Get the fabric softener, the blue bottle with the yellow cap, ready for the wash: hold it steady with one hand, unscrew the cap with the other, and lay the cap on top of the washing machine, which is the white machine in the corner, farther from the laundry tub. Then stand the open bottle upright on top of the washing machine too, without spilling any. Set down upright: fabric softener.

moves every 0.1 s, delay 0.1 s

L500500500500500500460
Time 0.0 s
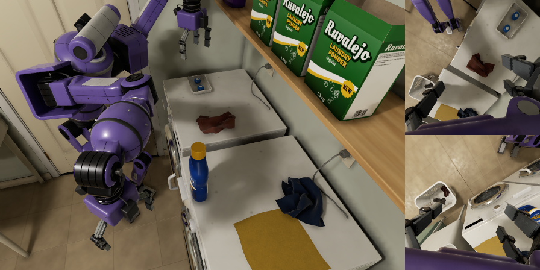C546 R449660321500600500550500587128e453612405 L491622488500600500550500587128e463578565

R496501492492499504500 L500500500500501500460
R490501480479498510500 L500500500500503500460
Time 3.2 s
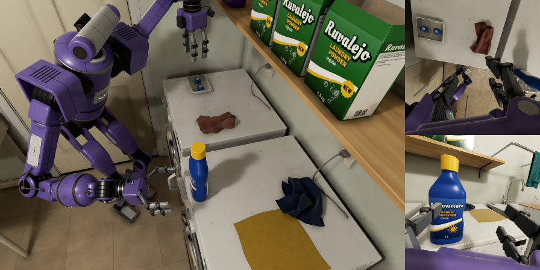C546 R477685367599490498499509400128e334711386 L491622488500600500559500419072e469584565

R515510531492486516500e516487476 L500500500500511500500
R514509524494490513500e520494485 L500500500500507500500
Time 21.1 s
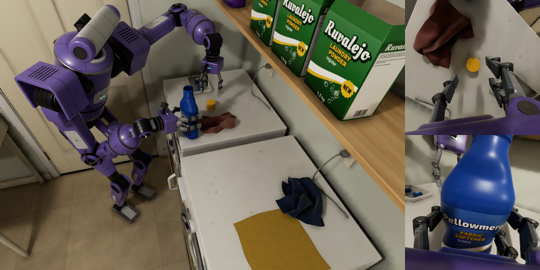C546 R490689468584513552553500415103e369730440 L513685516500600499409501541072e469622589

hold
R500499500
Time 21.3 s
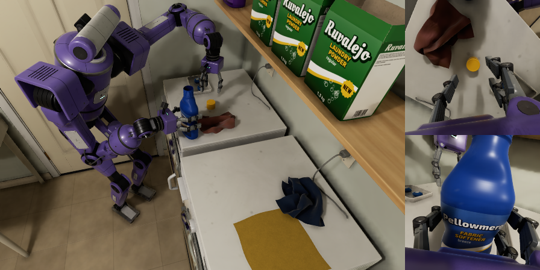C546 R490689468584514552553500415103e369730440 L513685516500600499409501541072e470621589

hold
hold
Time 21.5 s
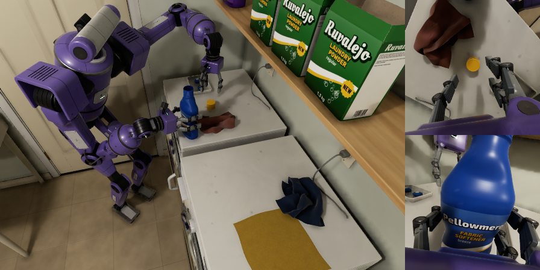C546 R490689468584514552553500415103e369730440 L513685516500600499409501541072e470621589

R499499500500500500500
hold
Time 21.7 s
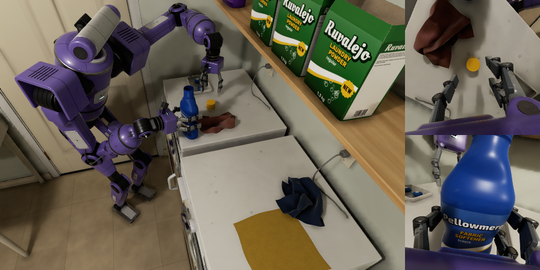C546 R490689468584514552553500415103e369730440 L513685516500600499409500541072e470621589

R500499500
L500500501
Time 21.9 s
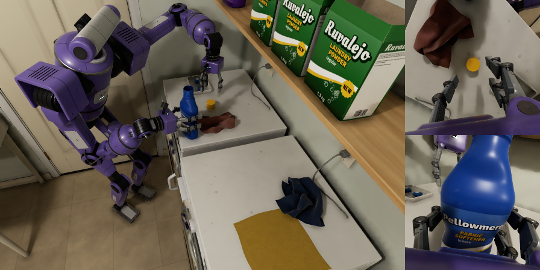C546 R490689468584514552552500415103e369730440 L513685516500600499409500541072e470621589

hold
L500500500
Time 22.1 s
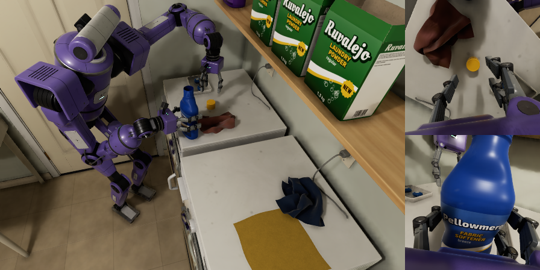C546 R490690468584514552553500415103e369730440 L513685516500600499409500541072e470622589

R500500500500500500520
hold
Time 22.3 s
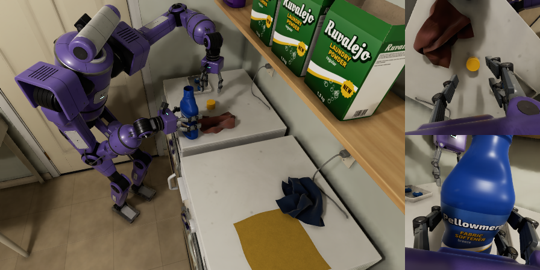C546 R490690468584514552553500415103e369730440 L513685516500600499409500541072e470621589

hold
R500500501499500500500
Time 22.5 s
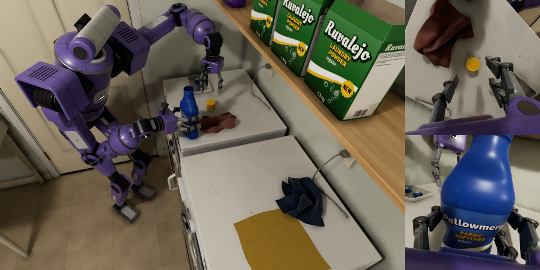C546 R490689468584514552553501415103e369730440 L513685516500600499409500541072e470621589

hold
hold
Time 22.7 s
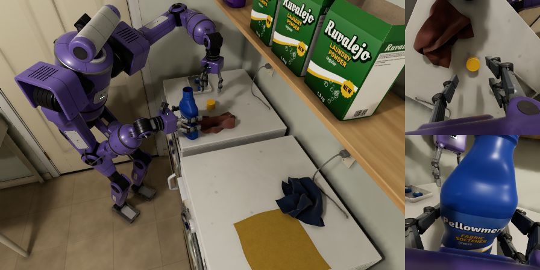C546 R490689468584514552553500415125e369730440 L513685516500600499409500541072e470621589

R498501498500500500504
R492502495
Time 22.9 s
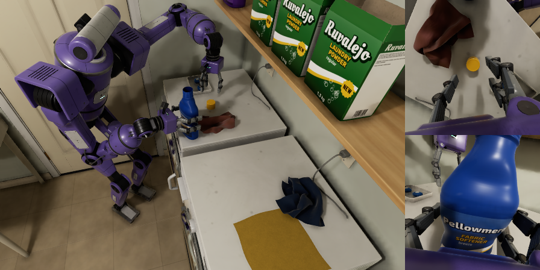C546 R490689468584514552553500415126e369730440 L513685516500600499409500541072e470621589

R485502491
R476499485
